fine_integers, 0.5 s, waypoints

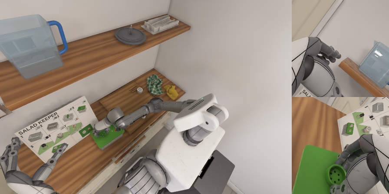R 487 178 120, 0 0 -100, 44 90 0, 38, tips 14 21 134, 26 76 135, 7 75 135, -12 47 60. L 362 411 635, 77 -62 -15, -64 -73 -24, 104, tips 9 10 133, 25 -112 135, 6 -113 135, -11 -113 131. Base. Camera 91 331 1083, 35 -52 -78, -70 -70 15
48709,17770,11967,7159,30551,25,3825,1376,2102,13369,2592,7604,13509,703,7490,13478,-1152,4659,6037,36155,41056,63502,19597,-9859,18326,10370,877,990,13309,2491,-11246,13485,649,-11256,13531,-1138,-11313,13133,0,0,0

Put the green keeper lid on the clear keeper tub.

48806,17539,13833,7305,30577,67,4396,1296,1724,13328,2602,8102,13533,693,7946,13504,-1105,4597,6047,36147,41071,63477,19597,-9873,18334,10370,877,986,13311,2493,-11249,13484,649,-11251,13532,-1138,-11312,13133,-6,-10,-1
